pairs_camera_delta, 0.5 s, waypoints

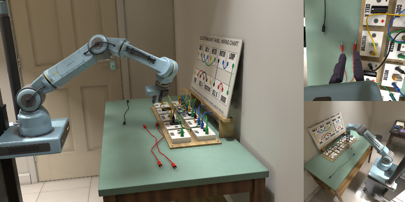R 34 -5 1481, -16 72 67, 92 -14 37, 21. Base. Camera 1304, -6 -97 -25

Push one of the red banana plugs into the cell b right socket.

position x=+4 y=+53 z=+21 rotation rx=+12.0 ry=+18.8 rz=+7.5
